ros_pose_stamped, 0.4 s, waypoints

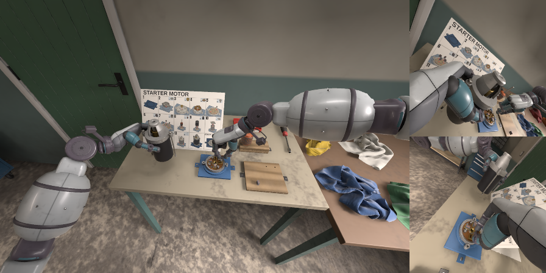R 643 -29 92, 0 0 -100, 10 99 0, 1, tips 21 43 153, 24 73 155, 9 56 78. L 628 235 180, 2 -95 -30, -100 -5 8, 77, tips 13 -11 153, 32 -106 155, 8 -110 155. Base. Camera 207 9 611, 72 7 -69, 9 -100 0
right_pose: {position: {x: 0.6428, y: -0.0291, z: 0.0920}, orientation: {x: 0.051, y: 0.999, z: -0.002, w: 0.001}}
right_gripper: {position: 0.0011}
right_thumb: {thumb_x: 0.0212, thumb_y: 0.0431, thumb_z: 0.1525}
right_index: {index_x: 0.0240, index_y: 0.0729, index_z: 0.1546}
right_middle: {middle_x: 0.0087, middle_y: 0.0562, middle_z: 0.0785}
left_pose: {position: {x: 0.6284, y: 0.2346, z: 0.1798}, orientation: {x: 0.600, y: -0.538, z: 0.407, w: 0.431}}
left_gripper: {position: 0.0767}
left_thumb: {thumb_x: 0.0125, thumb_y: -0.0109, thumb_z: 0.1528}
left_index: {index_x: 0.0322, index_y: -0.1064, index_z: 0.1547}
left_middle: {middle_x: 0.0079, middle_y: -0.1095, middle_z: 0.1551}
base: {forward: 0.0000, left: 0.0000, turn_left: 0.000}

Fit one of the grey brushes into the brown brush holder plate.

right_pose: {position: {x: 0.6413, y: -0.0186, z: 0.0712}, orientation: {x: 0.047, y: 0.999, z: 0.001, w: 0.002}}
right_gripper: {position: 0.0003}
right_thumb: {thumb_x: 0.0225, thumb_y: 0.0549, thumb_z: 0.1483}
right_index: {index_x: 0.0258, index_y: 0.0609, index_z: 0.1501}
right_middle: {middle_x: 0.0087, middle_y: 0.0562, middle_z: 0.0784}
left_pose: {position: {x: 0.6262, y: 0.2345, z: 0.1838}, orientation: {x: 0.598, y: -0.538, z: 0.409, w: 0.430}}
left_gripper: {position: 0.0622}
left_thumb: {thumb_x: 0.0246, thumb_y: -0.0569, thumb_z: 0.1444}
left_index: {index_x: 0.0315, index_y: -0.0824, index_z: 0.1526}
left_middle: {middle_x: 0.0081, middle_y: -0.0835, middle_z: 0.1502}
base: {forward: -0.0001, left: -0.0004, turn_left: 0.000}
